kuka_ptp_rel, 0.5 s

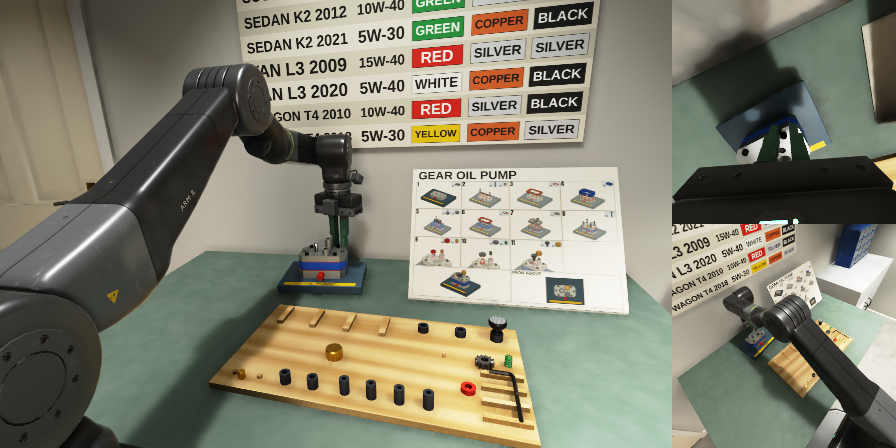R joints 1 72 28 0 80 17, 798 -79 95, -1 0 -100, -31 -95 0, 15. Torso joints 529. Base. Camera -94 -308 410, 93 25 -28, 24 -97 -5

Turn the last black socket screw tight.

PTP_REL {A1 0.00, A2 -0.27, A3 0.61, A4 -0.30, A5 -0.54, A6 7.30}
GRIP(0.0)
